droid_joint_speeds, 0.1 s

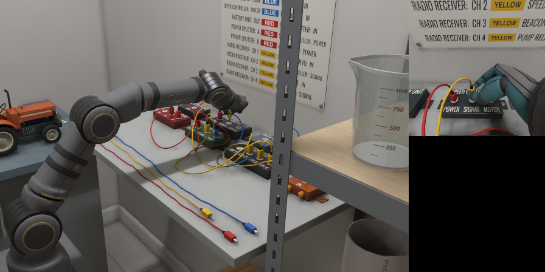R joints 4 30 4 63 31 38 18, 680 79 64, 24 66 -71, 94 -35 0, 2, tips 13 28 104, 13 48 105, 5 38 53. Torso joints 323. Base. Camera -134 -864 511, 56 73 -39, 80 -61 0

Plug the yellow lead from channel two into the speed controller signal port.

[0.00, 0.00, 0.00, 0.00, 0.00, 0.00, 0.00, 1.00, 0.000, 0.000, 0.000, 0.000, 0.000, 0.000, 0.000, 0.000, 0.000, 0.000, 0.000, 0.000, 0.00]
